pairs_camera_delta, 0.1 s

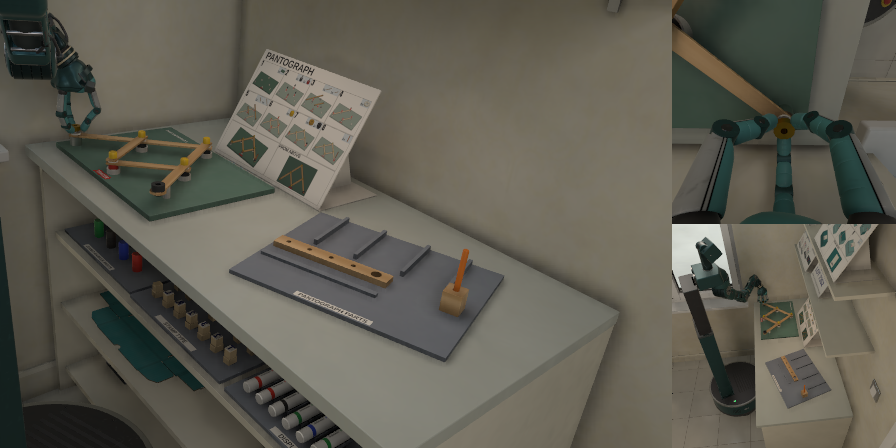R -640 -242 1609, -12 89 43, -97 0 -26, 20, tips 0 -18 152, 16 9 152, -17 10 152. Base. Camera 1393, 12 -90 -43

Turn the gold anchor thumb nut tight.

position x=+1 y=-2 z=+1 rotation rx=-0.3 ry=+2.2 rz=+1.1 grip=-13 thumb thumb_x=+0 thumb_y=-1 thumb_z=+0 index index_x=+1 index_y=+0 index_z=+0 middle middle_x=-1 middle_y=+0 middle_z=+0 | base forward=+0 left=+0 turn_left=+0.0
